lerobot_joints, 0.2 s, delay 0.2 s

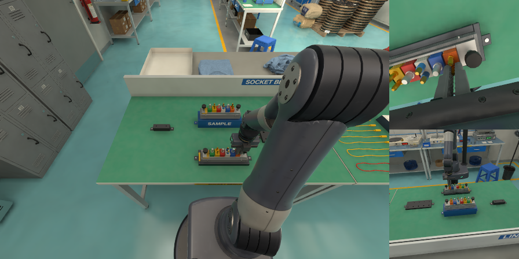R joints 11 25 115 0 40 -11, 374 -60 90, 0 0 -100, 0 -100 0, 6. Torso joints 493. Base. Head 0 52. Camera 17 153 712, 62 0 -78, 0 -100 0
{"j1.pos": 11.0, "j2.pos": 25.0, "j3.pos": 115.2, "j4.pos": 0.0, "j5.pos": 39.8, "j6.pos": -11.0, "grip.pos": 6, "t1.pos": 493.3, "forward.pos": 0.0, "left.pos": 0.0, "turn_left.pos": 0.0, "pan.pos": 0.1, "tilt.pos": 51.6}

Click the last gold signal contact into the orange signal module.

{"j1.pos": 10.9, "j2.pos": 25.1, "j3.pos": 115.0, "j4.pos": 0.0, "j5.pos": 39.9, "j6.pos": -10.9, "grip.pos": 19, "t1.pos": 494.0, "forward.pos": 0.1, "left.pos": 0.0, "turn_left.pos": 0.0, "pan.pos": 0.1, "tilt.pos": 51.5}
